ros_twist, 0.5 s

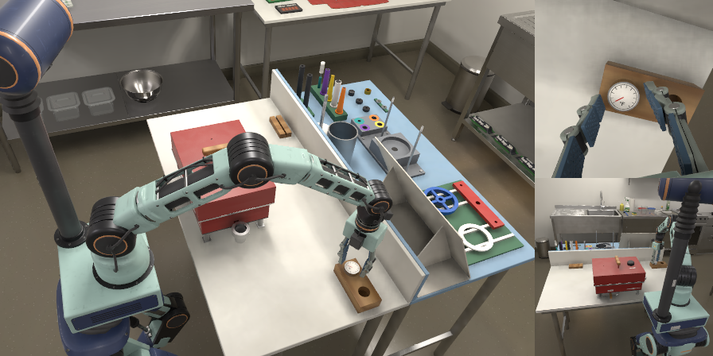R 638 -142 869, 0 0 -100, 50 -87 1, 59. Base. Camera 68 -723 1940, 30 65 -70, 93 -37 6

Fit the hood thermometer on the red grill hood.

twist: {linear: {x: 0.000, y: 0.000, z: -0.016}, angular: {x: 0.00, y: 0.00, z: 0.00}}
gripper: {position: 0.020}
cmd_vel: {linear: {x: 0.000, y: 0.000}, angular: {z: 0.000}}
